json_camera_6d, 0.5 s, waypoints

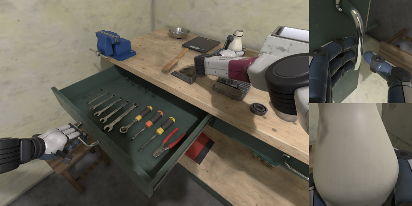R 381 -233 699, 81 -36 47, 59 55 -59, 12, tips 0 -20 142, 23 10 143, 0 10 143, -23 10 144. L -287 135 563, 28 7 96, -47 88 7, 12, tips 0 14 144, 23 -15 147, 0 -16 147, -23 -17 147. Camera 1282, 0 -74 -67
{"right": {"position": [0.381, -0.233, 0.699], "rotation": [0.046, -0.757, -0.652, 0.591, 0.547, -0.593], "gripper": 0.012, "thumb": [0.000, -0.020, 0.142], "index": [0.023, 0.010, 0.143], "middle": [0.000, 0.010, 0.143], "ring": [-0.023, 0.010, 0.144]}, "left": {"position": [-0.287, 0.135, 0.563], "rotation": [0.840, 0.467, -0.276, -0.467, 0.881, 0.072], "gripper": 0.012, "thumb": [0.000, 0.014, 0.144], "index": [0.023, -0.015, 0.147], "middle": [0.000, -0.016, 0.147], "ring": [-0.023, -0.017, 0.147]}}

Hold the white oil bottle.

{"right": {"position": [0.380, -0.233, 0.699], "rotation": [0.045, -0.757, -0.651, 0.590, 0.546, -0.594], "gripper": 0.000, "thumb": [0.000, -0.002, 0.135], "index": [0.023, 0.004, 0.142], "middle": [0.000, 0.004, 0.142], "ring": [-0.023, 0.003, 0.142]}, "left": {"position": [-0.293, 0.110, 0.527], "rotation": [0.913, 0.323, -0.249, -0.343, 0.939, -0.041], "gripper": 0.032, "thumb": [0.000, 0.025, 0.144], "index": [0.023, -0.025, 0.146], "middle": [0.000, -0.025, 0.147], "ring": [-0.023, -0.025, 0.147]}}
